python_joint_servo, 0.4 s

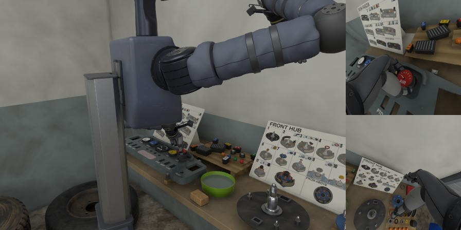R joints 110 47 -75 115 80 -97 66, 490 -165 1439, 0 0 -100, 100 0 0, 96, tips 15 -12 123, 21 106 124, 4 106 125, -13 107 122, -28 104 102. L joints -29 32 -18 126 -22 -80 101, 312 299 955, 18 -10 -98, -50 -87 0, 34, tips 15 -13 124, 15 -78 125, 6 -45 62, -10 -43 56, -22 -42 51. Torso joints 933. Base. Camera -215 -794 1492, 39 88 -27, 91 -41 -3
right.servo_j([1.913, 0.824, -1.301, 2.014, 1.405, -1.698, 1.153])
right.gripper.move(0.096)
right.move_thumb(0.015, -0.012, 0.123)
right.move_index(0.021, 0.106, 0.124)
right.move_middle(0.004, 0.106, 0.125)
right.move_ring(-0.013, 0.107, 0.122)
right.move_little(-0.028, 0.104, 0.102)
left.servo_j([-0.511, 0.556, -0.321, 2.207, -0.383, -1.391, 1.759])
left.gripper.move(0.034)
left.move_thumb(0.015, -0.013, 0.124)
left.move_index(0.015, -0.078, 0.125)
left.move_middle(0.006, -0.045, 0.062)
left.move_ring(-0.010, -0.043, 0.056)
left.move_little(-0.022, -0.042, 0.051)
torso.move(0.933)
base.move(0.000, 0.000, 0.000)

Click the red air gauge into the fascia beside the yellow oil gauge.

right.servo_j([1.914, 0.824, -1.301, 2.015, 1.405, -1.699, 1.154])
left.servo_j([-0.508, 0.555, -0.321, 2.209, -0.382, -1.394, 1.756])
left.gripper.move(0.018)
left.move_thumb(0.016, -0.031, 0.122)
left.move_index(0.016, -0.060, 0.123)
left.move_middle(0.006, -0.045, 0.063)
left.move_ring(-0.011, -0.043, 0.056)
left.move_little(-0.021, -0.041, 0.051)
